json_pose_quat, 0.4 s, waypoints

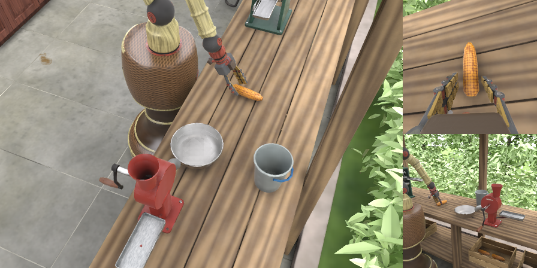R 434 -147 826, 48 0 -87, -29 -94 -16, 62. Camera 511 -1422 2161, -12 58 -81, 98 20 0
{"arm": {"position": [0.434, -0.147, 0.826], "rotation": [0.043, -0.954, 0.165, -0.247], "gripper": 0.062}}

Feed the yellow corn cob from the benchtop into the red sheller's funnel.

{"arm": {"position": [0.435, -0.146, 0.813], "rotation": [0.043, -0.954, 0.164, -0.248]}}
